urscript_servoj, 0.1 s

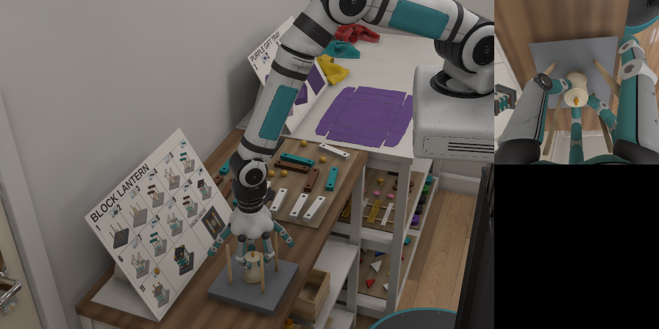R joints -32 58 96 0 26 -77, 509 286 88, 0 0 -100, -34 94 0, 36, tips 0 -27 146, 95 -31 143, 15 21 146, -16 21 146, -97 -31 142. Torso joints 865. Base. Camera 230 1394 1074, 21 -82 -54, -98 -22 -5
servoj([-0.5660, 1.0076, 1.6827, -0.0010, 0.4510, -1.3486])
rq_move(197)
set_thumb([0.000, -0.027, 0.146])
set_index([0.095, -0.031, 0.143])
set_middle([0.015, 0.021, 0.146])
set_ring([-0.016, 0.021, 0.146])
set_little([-0.097, -0.031, 0.142])
set_torso([0.865])
set_base([0.000, 0.000, 0.0000])

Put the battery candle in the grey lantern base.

servoj([-0.5668, 1.0121, 1.6763, -0.0014, 0.4533, -1.3472])
rq_move(195)
set_index([0.096, -0.031, 0.142])
set_middle([0.016, 0.021, 0.146])
set_ring([-0.016, 0.022, 0.146])
